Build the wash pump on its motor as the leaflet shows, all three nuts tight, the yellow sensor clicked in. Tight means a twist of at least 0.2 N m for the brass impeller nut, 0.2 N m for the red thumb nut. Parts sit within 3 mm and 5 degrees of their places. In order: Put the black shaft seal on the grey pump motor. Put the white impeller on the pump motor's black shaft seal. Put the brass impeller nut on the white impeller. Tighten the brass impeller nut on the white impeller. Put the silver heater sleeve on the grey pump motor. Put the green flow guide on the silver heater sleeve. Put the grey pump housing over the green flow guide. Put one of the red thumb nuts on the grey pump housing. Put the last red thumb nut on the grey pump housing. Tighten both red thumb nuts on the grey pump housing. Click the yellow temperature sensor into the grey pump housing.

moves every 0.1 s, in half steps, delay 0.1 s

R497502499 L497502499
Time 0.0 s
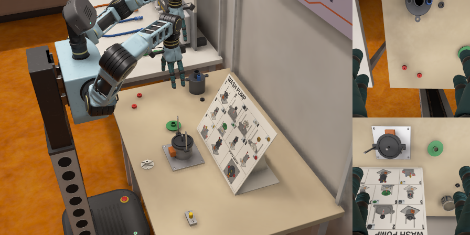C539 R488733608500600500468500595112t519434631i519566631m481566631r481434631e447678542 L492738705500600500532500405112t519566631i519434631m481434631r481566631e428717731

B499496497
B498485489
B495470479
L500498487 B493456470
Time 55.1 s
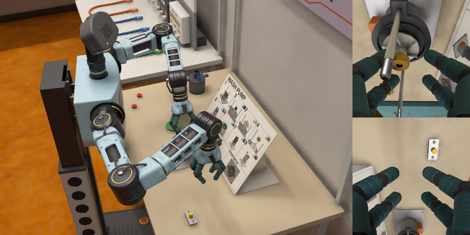C539 R516770510500600500405500470027t519478631i519521631m481521631r481479631e455732466 L497788590511594467595500531034t518523631i519473632m481477631r481523631e477731682

L463502455i500503499
L501502441i500499500
L511502433
L524502441
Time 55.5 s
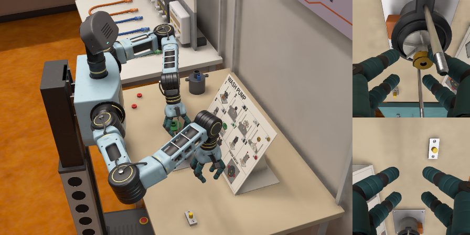C539 R516770510500600500405500470027t519478631i519521631m481521631r481479631e456732466 L492788585511594468595500531036t520530632i519478631m481477631r481523631e479730679

L556502472t499490499
L563500516t499491499
L532500548t500498500
L497502565t500501500
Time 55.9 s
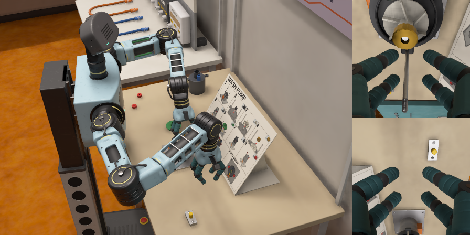C539 R516770509500600501405500470027t519478631i519521631m481521631r481479631e455732466 L500789580510594468595500530028t518521631i519477631m481477631r481523631e482731673

L488502570
L471502557i500507499e471492552
L436502522i500511498e486486522
L428502482i500509498
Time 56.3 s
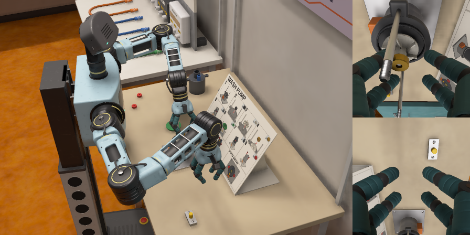C539 R516770510500600500405500470027t519478631i519521631m481521631r481479631e455732466 L497788590511594467595500531033t518523631i519473632m481477631r481523631e477732682

L463502455i500503499
L501502441i500499500
L511502433
L526502440
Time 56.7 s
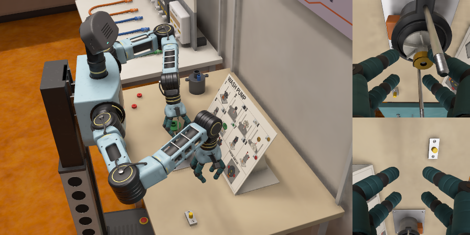C539 R516770510500600500405500470027t519478631i519521631m481521631r481479631e456732466 L492789585511594468595500531036t520530632i519478631m481477631r481523631e479730679

L558502472t499490499
L563500516t499491499
L532500548t500498500
L494502551t500501500
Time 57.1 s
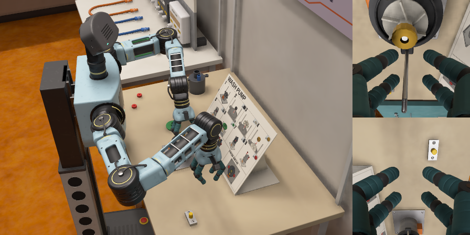C539 R516770509500600501405500470027t519478631i519521631m481521631r481479631e455732466 L500789580510594468595500530028t518521631i519477631m481477631r481523631e482731672

hold
L489502517i500506499
Li500509499
Li500510499
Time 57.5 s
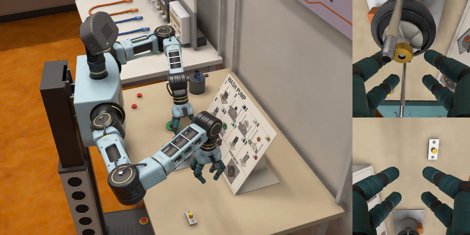C539 R516770510500600500405500470027t519478631i519521631m481521631r481479631e455732466 L498789585511594467595500531036t518523631i519471632m481477631r481523631e479731678

Li500511498
L501502516i500512498
L504502541i500512497
L483502544i500513497
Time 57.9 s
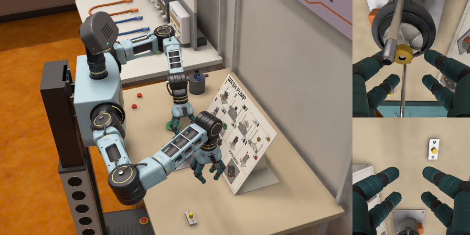C539 R516770509500600500405500470027t519478631i519521631m481521631r481479631e456732466 L498789586510594467595500531036t518523631i519471632m481477631r481523631e479731679

L441502518i500516496
L430504482i500512497e506488487
L463502455i500499500
L499500443i500493502
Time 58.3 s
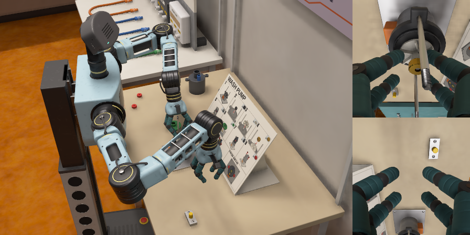C539 R516770510500600500405500470027t519478631i519521631m481521631r481479631e456732466 L491789588511594467595500531022t518523631i519485629m481477631r481523631e477731683

L511500433
L516502435t499499500
L529504454t498494499
L527502497t498488498
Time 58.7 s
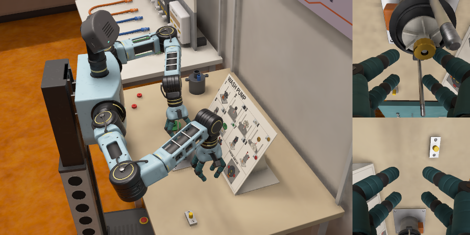C539 R517770511500600500405500470027t519478631i519521631m481521631r481479631e456732466 L493789580510594468595500531035t520529632i519478631m481477631r481524631e481730673

L513500538t499496499r500499500
L501500551497492499500t499501500i500498500m500499500r500501500
L497502535498476501500t500503501
L500502513500462500500
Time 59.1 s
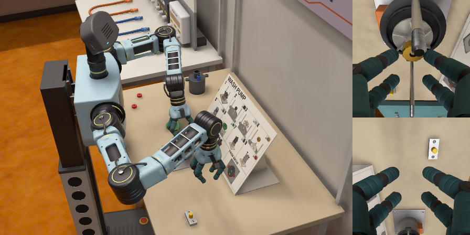C539 R516770510500600500405500470027t519478631i519521631m481521631r481479631e455732466 L496789584511594467594500533030t518523631i519477631m481476631r481523631e480731676

L503504501500454500500
L503504501502452499500
L502502506500450500500
L501500504500460500500e505484484
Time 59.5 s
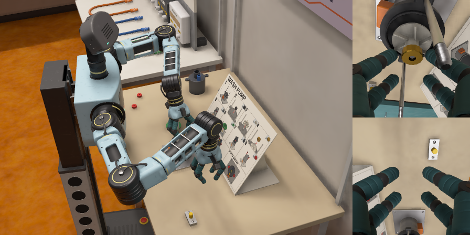C539 R516770510500600500405500470027t519478631i519521631m481521631r481479631e455732466 L497789585519594472582500557033t518525631i519476631m481476631r481524631e480730677

L501500502500476500500
L498502501500490500500
hold
hold
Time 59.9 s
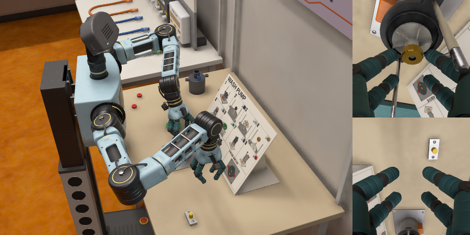C539 R516770510500600500405500470027t519478631i519521631m481521631r481479631e456732466 L497789585523594475573500568033t518525631i519476631m481476631r481524631e480728675

hold
hold
L498500501500502500500t500493500i500506500m500506500r500495500
Lt500496499i500504499m500504499r500497499
Lt500488496i500518494m500517494r500483494
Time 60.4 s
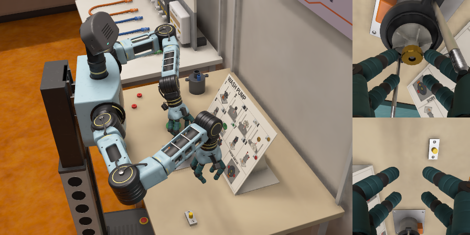C539 R516770510500600500405500470027t519478631i519521631m481521631r481479631e456732466 L497789585523594475573500568027t518521631i519478631m481478631r481522631e480728675

Lt500499500i500504500m500504500r500496500
L498502501t500501500i500497501m500502501
L498502501499504498500t500501501m500499503r500501503
L498502501499516498500m500502501
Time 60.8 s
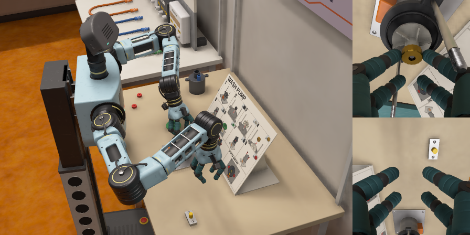C539 R516770510500600500405500470027t519478631i519521631m481521631r481479631e456732466 L497789585523594475574500568024t518521631i519480631m481485630r481516630e480728675

L496502499500530500500r500497500
L494500500502542499500t500488496i500518494m500515494r500485494
L494500500500544500500t500478491i500533485m500529484r500471484
L496500499500532500500t500498499i500501500m500501500r500499500
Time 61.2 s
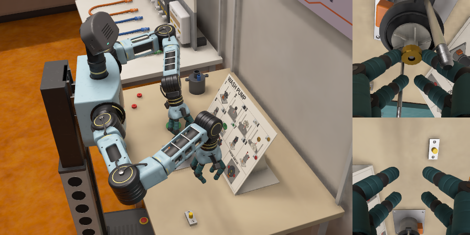C539 R516770510500600500405500470027t519478631i519521631m481521631r481479631e456732466 L497789585518594471585500553019t518518631i519483630m481493628r481508628e480729676

Lt500489496i500516494m500510496r500490496
Lt500479490i500531483m500523485r500477485
Lt500474487i500538476m500530478r500470478
hold
Li500538475m500529478r500470478
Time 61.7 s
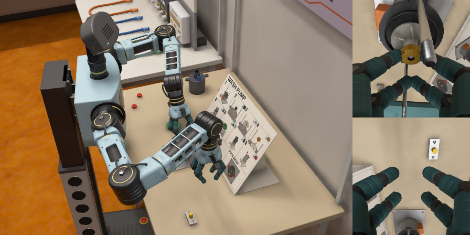C539 R516770510500600500405500470027t519478631i519521631m481521631r481479631e456732466 L496789585515594469590500544017t519516630i519483630m481496628r481505628e479730677

hold
hold
L495500504
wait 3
L494500502500518500500
L492500501500534500500
L490500501500546500500
L490500501500546500500
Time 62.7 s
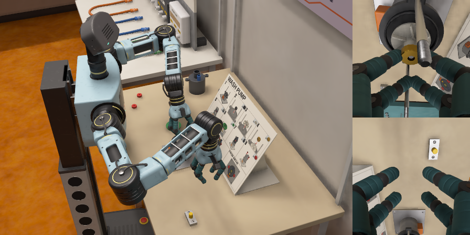C539 R516770510500600500405500470027t519478631i519521631m481521631r481479631e456732466 L496789584513594468593500537017t519516630i519483630m481496628r481505628e479730678

L492500503500534500500
L494500502
hold
hold
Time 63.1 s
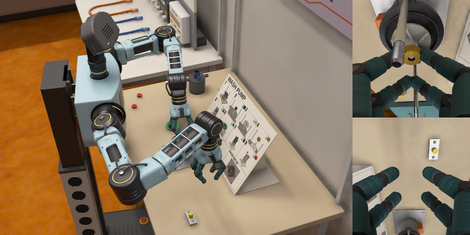C539 R516770510500600500405500470027t519478631i519521631m481521631r481479631e456732466 L495789584506594466599500517017t520517630i519483630m481496628r481505628e479732678

hold
L494500502500518500500
L492500503500534500500
L490502501500546500500
L490502501500548500500i501538475
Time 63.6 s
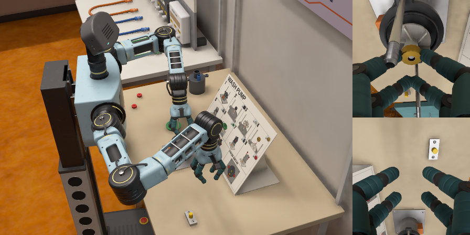C539 R516770510500600500405500470027t519478631i519521631m481521631r481479631e456732466 L495789584503594466600500509018t520517630i519483630m481496628r481505628e479732678

L492502503500536500500i501538475
Li502538475
L495500498i502538475
Li502536477
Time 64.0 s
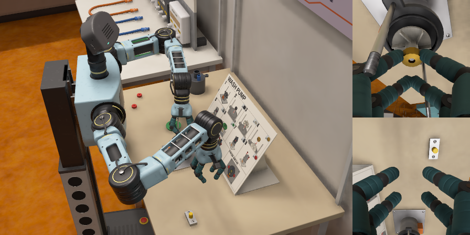C539 R516770510500600500405500470027t519478631i519521631m481521631r481479631e456732466 L494789585496594466599500488015t519516630i519485630m481496628r481505628e479734678

Li502536477
Lt499480491i502528484m500523484r500477485
Lt500493498i501510496m500508496r500492496
Lt500501500i500499500m500499500r500501500
Lt500503500i500497500m500497500r500503500
Lt500504500i500496500m500495500r500504500
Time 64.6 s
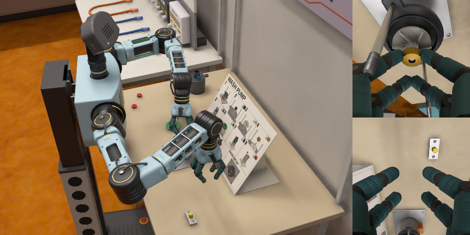C539 R516770510500600500405500470027t519478631i519521631m481521631r481479631e456732466 L494789585495594466599500487018t520518630i519483630m481494628r481506628e479734678

Lt499507500i500492500m500486501r500513501
L498502501t499508500i500492501m500485502r500514502
Lt499505500i500496501m500488502r500512502
L499502503500496500500t500499501m500493502r500507502
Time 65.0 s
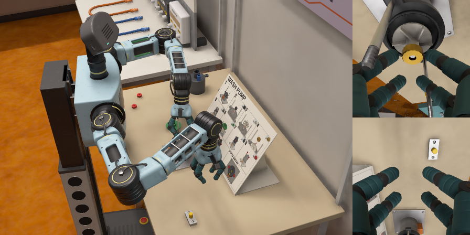C539 R516770509500600500405500470027t519478631i519521631m481521631r481479631e455732466 L494789584495594466599500487033t519526630i519476630m481483629r481517629e480734677

L501502502500484500500
L503502501499468498500r500502501
L503500501499456498500
L503500501500452500500m500499500r500501500e498480505
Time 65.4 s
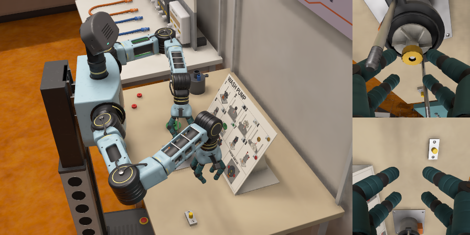C539 R516770510500600500405500470027t519478631i519521631m481521631r481479631e456732466 L494789584498594466600500495034t519525631i519475631m481477631r481523631e479733678

L503502501500452500500
L503502501500452500500
L503502501500452500500
L503500503500452500500
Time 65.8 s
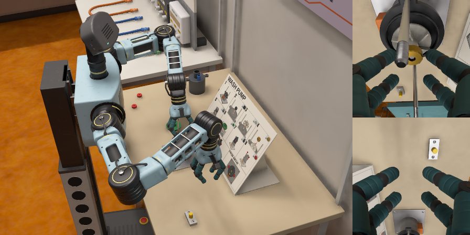C539 R516770510500600500405500470027t519478631i519521631m481521631r481479631e456732466 L495789584508594467597500524034t519525631i519475631m481476631r481524631e479731678

L503500503500452500500
L501500504500452500500
L501502504500452500500
L502502506500454500500
